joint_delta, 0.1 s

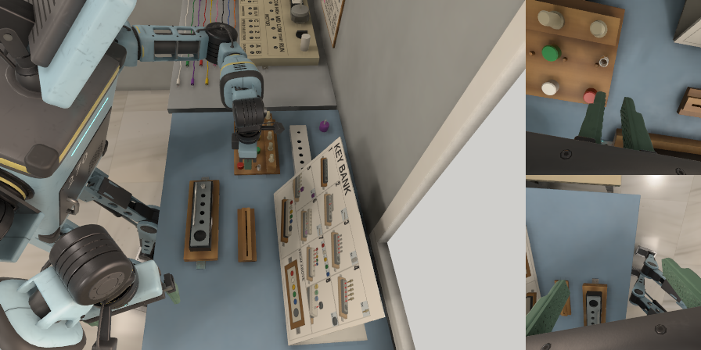R joints 138 68 -85 119 -70 108 -66, 394 -331 305, 0 -1 -100, -87 -50 0, 110. L joints 98 39 -79 108 77 -94 79, 470 164 76, -1 -1 -100, 19 -98 0, 20. Torso joints 416. Base. Camera 609 -436 920, -9 55 -83, 98 19 2

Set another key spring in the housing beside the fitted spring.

L493509501449488515463500 B500500500
